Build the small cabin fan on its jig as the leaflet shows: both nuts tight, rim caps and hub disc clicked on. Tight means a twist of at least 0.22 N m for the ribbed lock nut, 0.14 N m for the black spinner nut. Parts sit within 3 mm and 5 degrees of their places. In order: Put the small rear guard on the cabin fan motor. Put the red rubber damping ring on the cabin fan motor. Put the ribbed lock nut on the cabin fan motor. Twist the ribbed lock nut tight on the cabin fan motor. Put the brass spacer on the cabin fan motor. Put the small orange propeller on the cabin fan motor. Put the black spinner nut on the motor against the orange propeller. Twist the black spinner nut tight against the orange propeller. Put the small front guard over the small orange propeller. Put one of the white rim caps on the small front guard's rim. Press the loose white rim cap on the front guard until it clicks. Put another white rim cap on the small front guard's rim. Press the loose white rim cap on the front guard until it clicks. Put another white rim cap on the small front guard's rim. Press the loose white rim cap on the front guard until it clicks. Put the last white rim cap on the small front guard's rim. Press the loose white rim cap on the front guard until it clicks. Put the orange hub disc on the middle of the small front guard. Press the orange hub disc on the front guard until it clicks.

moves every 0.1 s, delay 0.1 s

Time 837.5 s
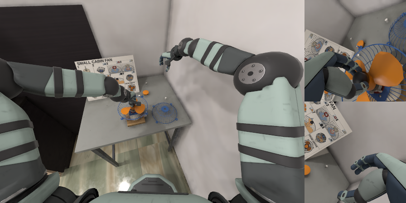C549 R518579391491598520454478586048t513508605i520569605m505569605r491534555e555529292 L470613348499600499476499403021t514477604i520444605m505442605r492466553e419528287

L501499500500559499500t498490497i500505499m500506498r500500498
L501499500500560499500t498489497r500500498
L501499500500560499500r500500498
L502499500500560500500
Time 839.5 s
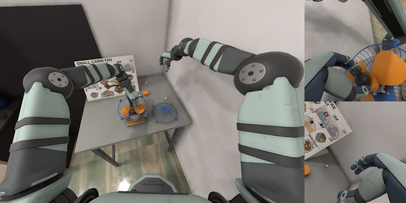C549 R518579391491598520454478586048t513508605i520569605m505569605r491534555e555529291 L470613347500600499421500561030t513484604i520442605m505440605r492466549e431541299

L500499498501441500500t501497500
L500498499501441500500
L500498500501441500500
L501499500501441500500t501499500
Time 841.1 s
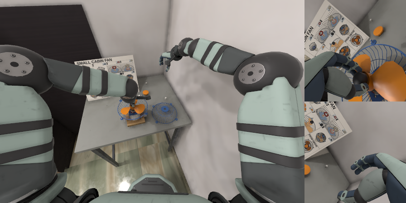C549 R518579391491598520454478586048t513508605i520569605m505569605r491534555e555529292 L470613348499600500526500404024t513479604i520443605m505441605r492467555e435525290

L500499499500548499500t500494499i499504500
L500499499499548499500t499493498i500503499m500504499r500500498
L501499499499549500500t499491498i500503499m500504499r500500498
L501499499500543500500t499490497i500504499m500505498r500500498
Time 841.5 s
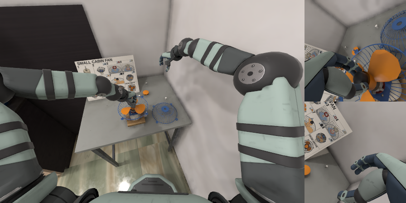C549 R519579391491598520454478586048t513508605i520569605m505569605r491534555e555529292 L470613348500600500459500409022t513478604i519444605m505443605r492466552e414531286

L501499499500533500500r500500498
L502499499500521500500t499488497i500505499m500507498r500500498
Lt499492498i500503499m500504499r500500498
Lr500500498
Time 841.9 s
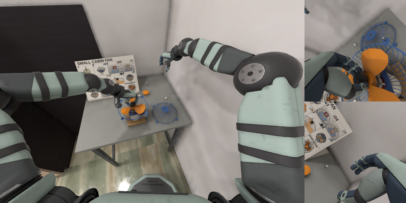C549 R519579391491598520454478586048t513508605i520569605m505569605r491534555e555529292 L470613347500600500420500440021t513478604i520445605m506443605r492466550e409535286

L501499499500500500500t499490498m500504499r500499498
Lt500488497i499503499m500505498
Lt499491498i499502500m500504499
L501498500t500486496i499504499m499507498r499499500
L501498501501501499500t500481494i499507498m499509497
L501498501501502499500t501479493i499508498r500499499
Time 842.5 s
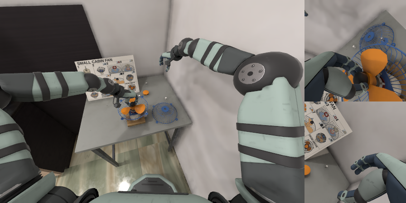C549 R519579391491598520454478586048t513508605i520569605m505569605r491534555e555529292 L470613347500600500419500441021t513478604i520445605m505443605r492465548e409535286

Lt501477492i499509498m500510496
Lt501474490i499510497m500511495
Lt501473489m500512495
hold
hold
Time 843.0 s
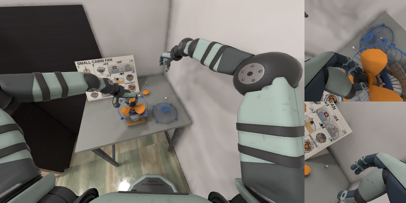C549 R519579391491598520454478586048t513508605i520569605m505569605r491534555e555529292 L470613348501600500418501442019t513477604i520446605m505444605r492464547e408536286

L501498501500508500500
L501498501500515500500
L501498500501519500500
L501498500501520500500
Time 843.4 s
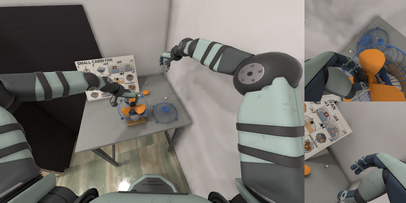C549 R519579391491598520454478586048t513508605i520569605m505569605r491534555e555529292 L470613348501600500411501454019t514477604i520446605m505444605r492464547e409536287

L502498500500520500500
L502498500500520501500t499474489e509506510
L502498500501521500500
L502498500501521500500
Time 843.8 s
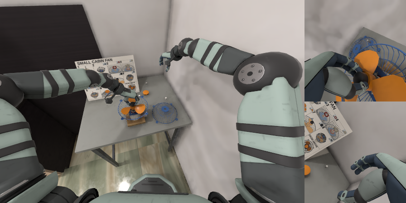C549 R519579391491598520454478586048t513508605i520569605m505569605r491534555e555529292 L470613348501600500402501482019t514477604i520446605m505444605r492464547e411537289

L502498500500521500500
L502498500500521501500
L503498500500520500500
L503498500500520500500
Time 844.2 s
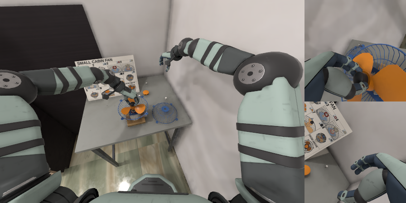C549 R519579391491598520454478586048t513508605i520569605m505569605r491534555e555529292 L470613347501600500401501512019t513477604i520446605m505444605r492464547e416539293

L503498500501521500500
L503498499501521500500
L503498499500521500500
L503498499500521501500
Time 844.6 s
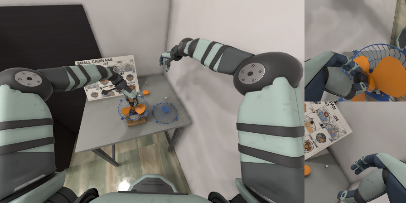C549 R519579391491598520454478586048t513508605i520569605m505569605r491534555e556529292 L470613347501600500408501540019t513477604i520446605m505444605r492464547e423540296

L503498499501521501500
L503498499501521500500
L503498499500521500500
L503498499500521500500
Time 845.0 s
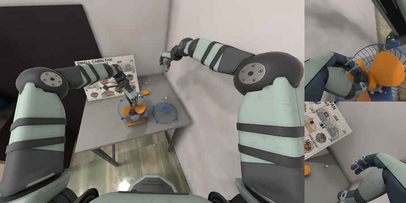C549 R519579391491598520454478586048t513508605i520569605m505569605r491534555e556529292 L469613347501600500424501565019t513477604i520446605m505444605r492464547e431541300

L503498498500521500500
L503498498501521500500
L504498498501521501500
L504498498500520501500
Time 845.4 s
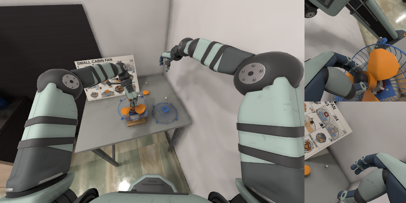C549 R519579391491598520454478586048t513508605i520569605m505569605r491534555e556529291 L469613347501600500449501586019t514477604i520445605m505444605r492464547e441544303

L503498498500521500500t498474490
L503498498500520500500
L503498497500513500500
hold
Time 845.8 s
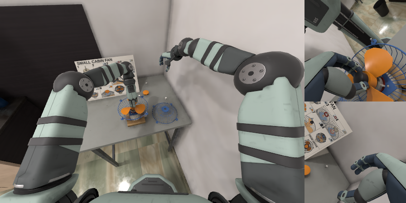C549 R518579391491598520454478586048t513508605i520569605m505569605r491534555e555529291 L469613347501600499472501596019t515477604i520445605m505445605r492464547e446547304

hold
L503497497t497480493i499508498m500508497
L503497496501502501500t498493498i500503499m500503499
Lt500501500i500499500m500499500
L503497496500499500500
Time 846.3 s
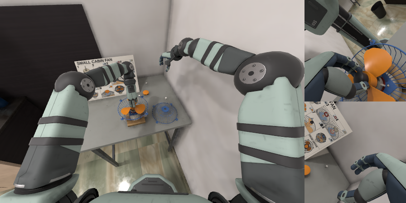C549 R519579391491598520454478586048t513508605i520569605m505569605r491534555e556528291 L469613347500600500473500596020t515478604i520445605m505445605r492464547e446546303

L502497497500489500500t499500500i500499500
L501499498500476500500i500499500m500498500
L501500498500460500500t499500499i500497500m500496500
L500500498500449500500t499501499i500497500
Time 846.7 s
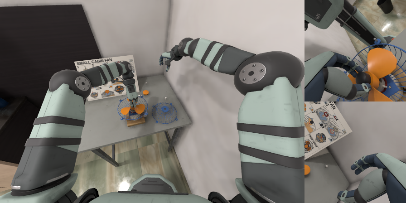C549 R518579391491598520454478586048t513508605i520569605m505569605r491534555e555529291 L470613347500600500451500587026t515482605i520444605m505443605r492464547e438543302

L499499498500444500500t500500499
L499498499501442500500e448491479
L500498499501443499500
L500499499501443499500
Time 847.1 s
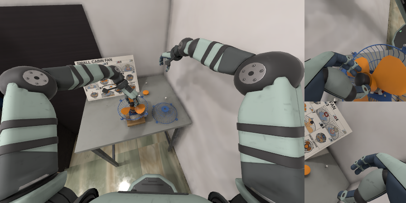C549 R518579391491598520454478586048t513508605i520569605m505569605r491534555e555529291 L470613347500600500406500534030t514483604i520441605m505440605r492464547e423539296

L500499500501443500500i500499500m500499500r500501503
L500499500501443500500t499500500r500502505
L501499500501443500500i500498500r500502506
L501498500501443499500t499500501r500501505
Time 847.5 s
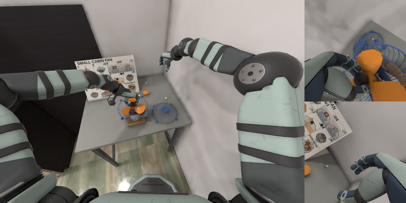C549 R519579391491598520454478586048t513508605i520569605m505569605r491534555e555529292 L470613347500600500412500453030t514483604i520440605m505439605r492465549e409536286

L501498500502445500500t499500501r500500504e524485505
L501499500501446500500
L501499501501446500500
L501499501501447500500
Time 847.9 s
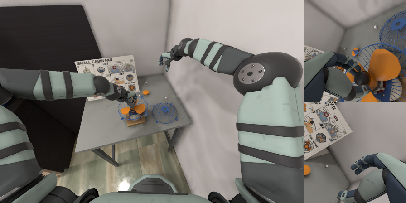C549 R519579391491598520454478586048t513508605i520569605m505569605r491534555e555529292 L470613348500600500474500403031t513483605i520439605m505439605r492466555e417530287

L501499500501454500500
L501500499501464500500
L500500499501479500500
L500500499500492500500
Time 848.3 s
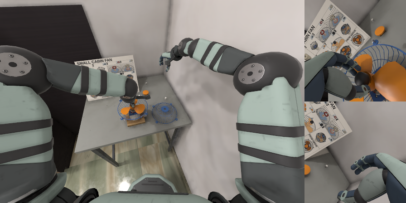C549 R518579391491598520454478586048t513508605i520569605m505569605r491534555e555529292 L469613348500600501539501408031t513483605i520439605m505439605r492466555e438526291

hold
hold
hold
hold
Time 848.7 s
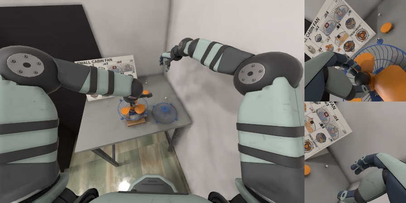C549 R518579391491598520454478586048t513508605i520569605m505569605r491534555e555529292 L470613348500600501546501411031t513483605i520439605m505439605r492466555e442526292

hold
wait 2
L499500500t500496500i500502501m500502501
L498501500t500494500i500504501m500504501
Li500504500m500505500
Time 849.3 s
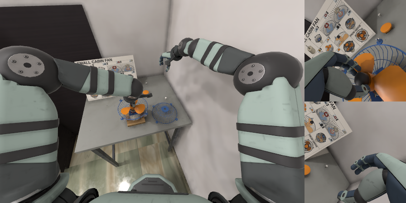C549 R518579391491598520454478586048t513508605i520569605m505569605r491534555e555529292 L469613348499600501546501411029t513481605i520439605m505440605r492466555e441526292

Lt499500500i500506500m500506500
Li500506500m500506500
Li500506500m500503500
Li500507499m500500499
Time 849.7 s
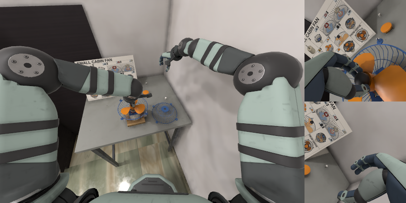C549 R518579391491598520454478586048t513508605i520569605m505569605r491534555e555529292 L469613348499600501546501411023t513482605i520446606m505446606r492466555e441527292

Lt500491498i499503499m500504498
Lt501479494i498507497m500509496r500500498
Lt502476493i498509497m499511496
Lr500500497
L499498498i498510497
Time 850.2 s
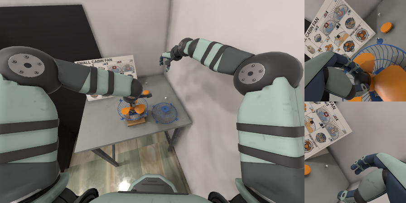C549 R518579391491598520454478586048t513508605i520569605m505569605r491534555e555529292 L469614348500600501546501411020t513480604i520447605m505446605r492466554e441527292

Lr500500498
Li498511496r500500498
Lt502476492i498512496m500512495r500500498
Lt502473490i498514495m500513494r500500498
L499499498500506500500t502471489m500514494r500500498
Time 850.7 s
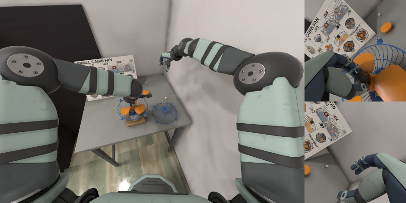C549 R518579391491598520454478586048t513508605i520569605m505569605r491534555e555529291 L469613348499600501546501411019t513479605i520447606m504447605r492466550e441526292

L499499498500516500500i498514494r500499498
L499498498500524500500
L499498498500528500500t500472489i498515494r500499499e465504495
L500498499500529500500
